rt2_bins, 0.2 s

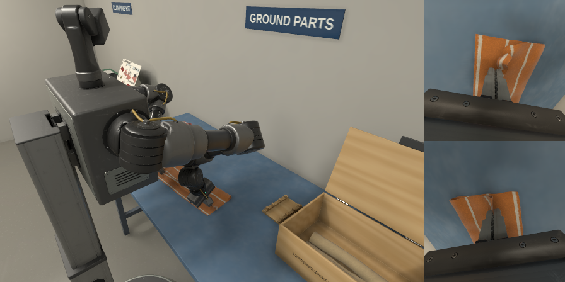R 377 -92 21, 42 5 -91, -90 -11 -42, 2. L 331 242 21, 42 1 -91, 91 2 42, 2. Base. Camera -119 -760 803, 53 69 -49, 79 -62 -1

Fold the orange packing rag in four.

0 128 128 128 128 128 128 247 128 128 128 128 128 128 246 128 128 128
